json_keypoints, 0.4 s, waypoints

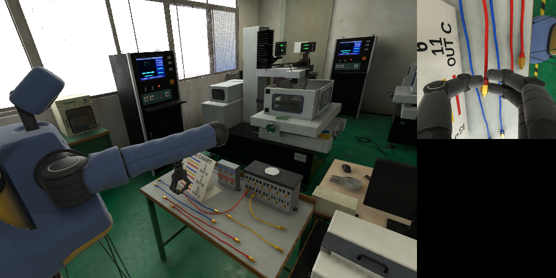R 664 6 910, -3 1 -100, -98 20 3, 6, tips 0 -16 159, 15 9 159, -15 14 160. Base. Camera -15 -938 1787, 67 63 -40, 66 -74 -7
{"arm": {"points": [667.8, 5.3, 1029.7, 676.9, 3.9, 909.3, 651.9, 9.0, 910.1], "thumb": [0.0, -16.4, 158.9], "index": [15.2, 9.3, 159.5], "middle": [-15.2, 14.0, 160.5]}, "base": [0.0, 0.0, 0.000]}

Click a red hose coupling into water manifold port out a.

{"arm": {"points": [688.4, -82.3, 1074.0, 676.5, -74.9, 954.4, 658.9, -66.3, 958.3], "thumb": [0.0, -8.4, 154.9], "index": [15.2, 4.1, 157.4], "middle": [-15.2, 5.8, 157.3]}, "base": [0.0, 0.0, 0.001]}
